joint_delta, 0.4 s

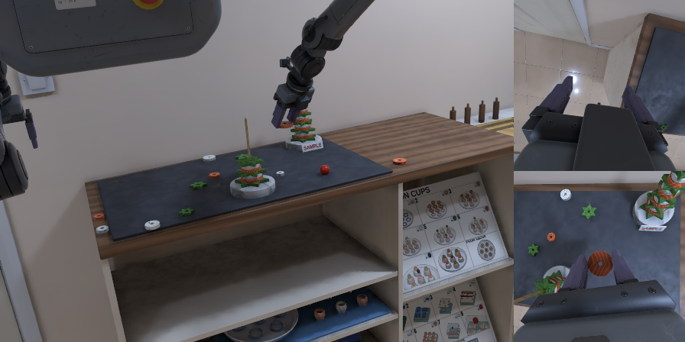R joints 38 88 -75 107 -20 -10 -96, 452 -472 160, 56 13 -82, 24 -97 0, 45. L joints 9 -5 4 111 -18 -103 13, 511 227 210, 29 0 -96, 0 -100 0, 94. Torso joints 682. Base. Camera -824 73 513, 89 -31 -34, -36 -93 -10

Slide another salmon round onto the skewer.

R508577525664461485488496 L500501500500500500500500 B500500500
